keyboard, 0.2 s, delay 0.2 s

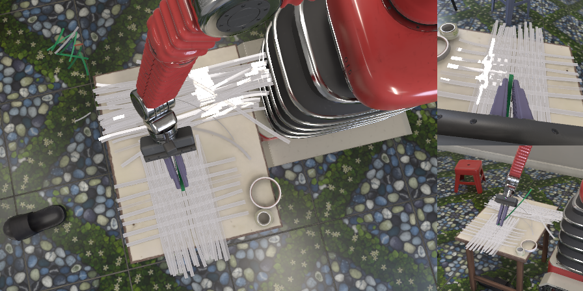R -98 947 10, 17 73 -66, -97 0 -24, 10. Camera 978, 0 99 12, 100 0 0

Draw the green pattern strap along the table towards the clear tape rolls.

> d13 r13 s39 x1
